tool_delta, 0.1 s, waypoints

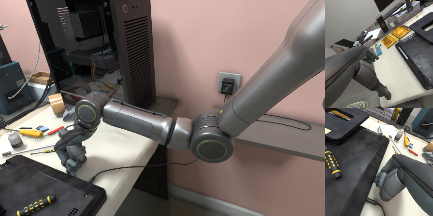R -299 502 433, 5 95 -31, -90 17 39, 0, tips 25 52 96, 20 57 148, 7 51 88, -12 48 79, -27 46 71. L -500 256 -183, 0 100 0, 94 0 -33, 114, tips 18 13 147, 25 -124 148, 5 -124 149, -15 -125 145, -33 -123 122. Camera 522, -2 52 85, 100 3 0

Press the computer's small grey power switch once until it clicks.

R493500496501499500501t501500500i499503501m500500500r500500500l500500501 L499500500
